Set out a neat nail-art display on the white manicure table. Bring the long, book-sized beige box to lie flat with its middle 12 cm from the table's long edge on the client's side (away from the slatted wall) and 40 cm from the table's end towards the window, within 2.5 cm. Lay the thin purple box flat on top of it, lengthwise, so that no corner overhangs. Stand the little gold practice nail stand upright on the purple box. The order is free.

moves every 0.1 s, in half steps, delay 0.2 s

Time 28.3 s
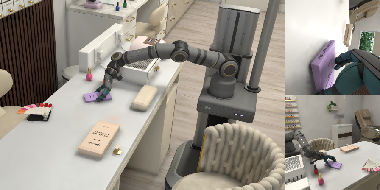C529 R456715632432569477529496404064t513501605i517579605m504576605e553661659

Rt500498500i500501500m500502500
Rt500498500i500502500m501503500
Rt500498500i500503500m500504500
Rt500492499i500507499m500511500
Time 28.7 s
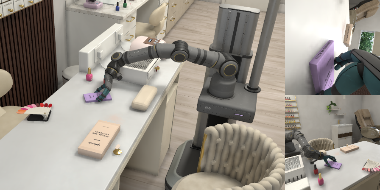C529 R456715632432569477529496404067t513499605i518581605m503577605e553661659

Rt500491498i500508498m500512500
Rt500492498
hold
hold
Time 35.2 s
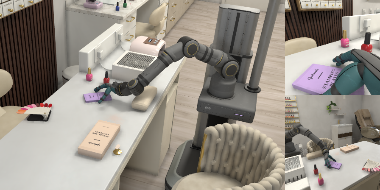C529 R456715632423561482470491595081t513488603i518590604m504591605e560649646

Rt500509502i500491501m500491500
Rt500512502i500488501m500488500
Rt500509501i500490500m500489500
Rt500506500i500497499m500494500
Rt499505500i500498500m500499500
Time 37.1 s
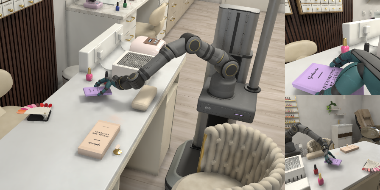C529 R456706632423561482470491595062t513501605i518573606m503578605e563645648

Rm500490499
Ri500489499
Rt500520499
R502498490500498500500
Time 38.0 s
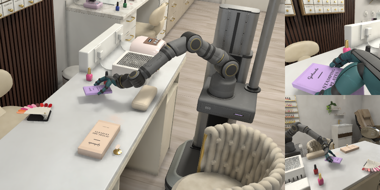C529 R456704629424562479467491594062t513501605i518572606m503578605e563644647

R517492390500464500500t500519500i500490500
R518492387502462499500t500520499i500490499
R518492387502462499500m500490499
R517492385500462500500
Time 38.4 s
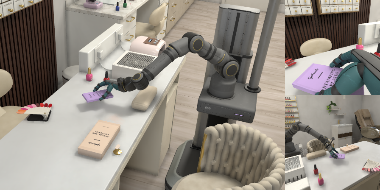C529 R459703612429562466450491586062t513501605i517572606m504578605e565643644

R515492386500462500500i500489499
R515492386500462500500t500518500i500490500m500491500
R515490386501462502500t500516500i500492500m501492500
R515490386501462502500t500515501i500493500
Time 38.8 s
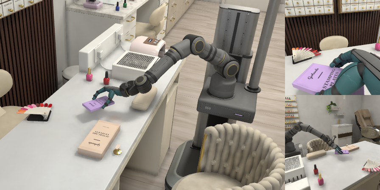C529 R462702593438562452433490574062t513501605i517572606m503578605e566644641

R515490386500462500500t500515500
R516492388500462500500t501518500i499491499m500491499
R515492386500462500500t501520499i499490499m500490499
R515490386500462500500
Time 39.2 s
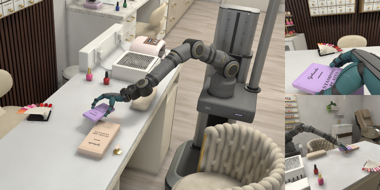C529 R464701574449562440419490558062t513501605i518572606m504578605e565648637

R513496391500464500500
R512506403498466501500t500519500
R508520429498476501500t500517500i500491500m500492500
R504534459498486501500t500515500i500492500
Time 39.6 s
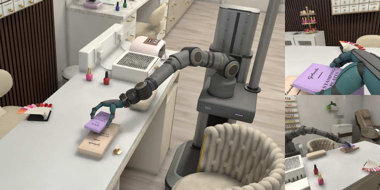C529 R467700555463563432409490539062t513501605i517573605m503578605e563657632

R501540482i500493500
R500536496i500492500m501492499
R500524500t500517500i500491500m501491499
R500512500t500518500
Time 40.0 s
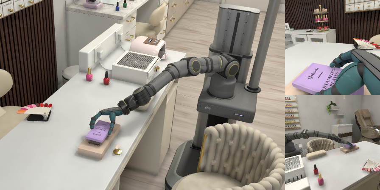C529 R469704546471563428405490529062t513501605i517572606m503578605e563667628

hold
hold
Rt500519500i500490500
hold
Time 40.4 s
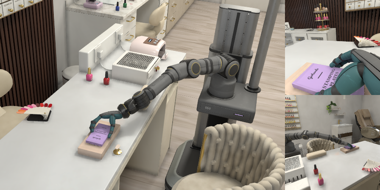C529 R469707546471562427405490529062t513501605i518572606m504578605e563669628

hold
Rt500520499i499490499
hold
R501498502
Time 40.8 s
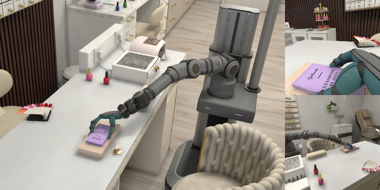C529 R469708546471562427405490529062t513501605i518572606m504578605e563669628

hold
Rt500519500
Rt500517500i500491499
Rt500516500
Ri500492500m500492500
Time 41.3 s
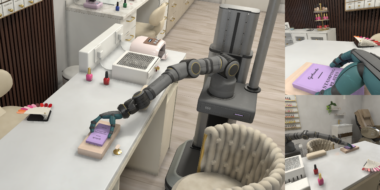C529 R469708546471562427405490529062t513501605i517572606m504578605e563669628

Rt500512501i500494500m500494500
Rt500504500i500498500m500498500
Rt500499500i500501500m500501500
Rt500499500i500502500
Rt500498500i500503500m500502500
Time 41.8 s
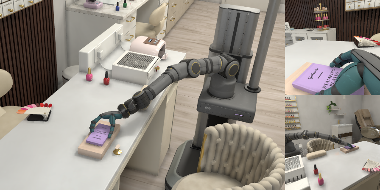C529 R469707546471562427405490529063t513500605i517572605m503579605e563669628

Rt500498500i500503500m500502500
Rt500495500i500507500m500505500
Rt500491498i500513499m500510499
Rt500494499m500507500
hold
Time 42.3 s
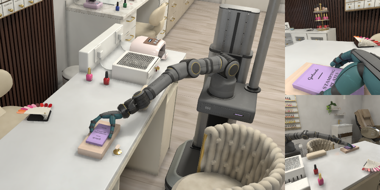C529 R469707546471562427405490529071t513496604i518577606m503582605e563669628

Rt500499500
Ri500501500
hold
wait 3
R500496500
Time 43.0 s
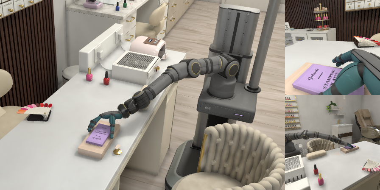C529 R469707546471562427405490529081t513490603i518588605m503589605e563669628

R502482504
R504466509
R505446515
R505436517
R507438516
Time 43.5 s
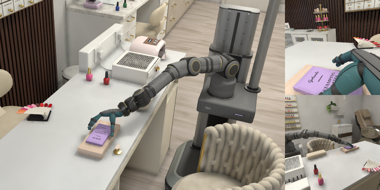C529 R469704546471562427405490529081t513490603i518588605m503589605e562667629

R506448513
R504466509
hold
hold
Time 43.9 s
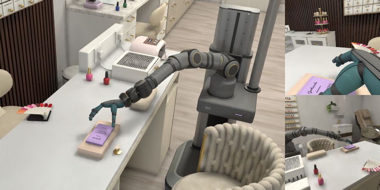C529 R470695549471562427405490529081t513490603i518588605m503589605e563658632

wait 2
Rm500499500
Ri499501500m500487500
Ri497501500m500460487
Rt500499500i496501500m501454471
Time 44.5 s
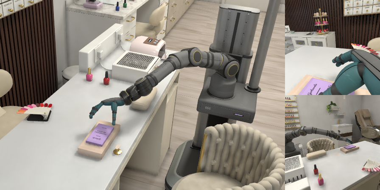C529 R470694549471562427405490529081t513490603i518588605m503588605e563657633

Ri496500500m502466461
Rm502485470
Ri499500500
hold
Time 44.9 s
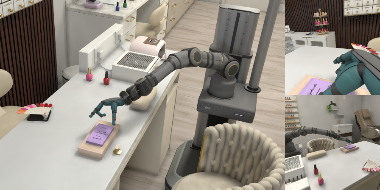C529 R470694549471562427405490529062t513489603i513589604m505539572e563657633

hold
hold
R515508495497504499500t500510501i500495501
R535518489495508498500t500515501i500489501
R564532481490516498500t500515501i500488501
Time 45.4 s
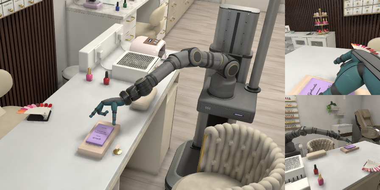C529 R470694549471562427405490529060t513490603i513588604m505536563e563657633

R586544473485524496500t500512500i500487500
R598550470482528495500t500511500i500488500
R599550471482530495500t500506500i500490500e536482469
R583542476485524496500t500505500i500495500
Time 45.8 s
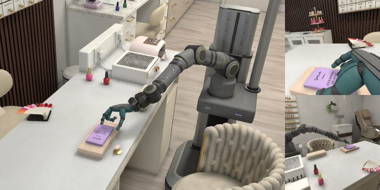C529 R480699546465559427408493538035t513507605i513572605m505536563e567652630

R564532481490518498500t500501500
R536518488493510499500t500508499i500493499m500500498
R517508495497506499500t500501500i500499500m500501500
Rt500506499i500494499m500500499
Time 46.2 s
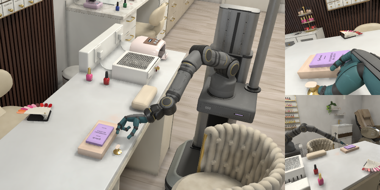C529 R493706542457554427414499550025t513513605i513565605m505536563e572650625

Rt500498500i500503500m500500501
hold
R500500500
R495502493
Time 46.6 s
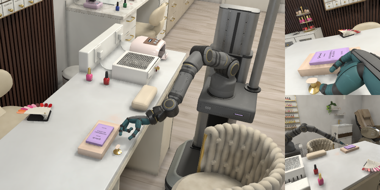C529 R494706542456553428415500552020t513517604i513562605m506536562e573650624

R489506481
R482512469
R475518459
R473522459
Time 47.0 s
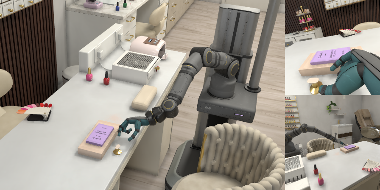C529 R493707540456553428415500552023t513515604i513565605m505536563e573651624

R477526464
R483526471
R486526478
R491520484
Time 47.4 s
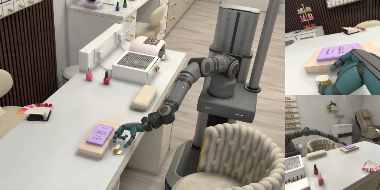C529 R489711534456554428415500552024t513515604i513565605m505536563e572662619

hold
hold
hold
hold
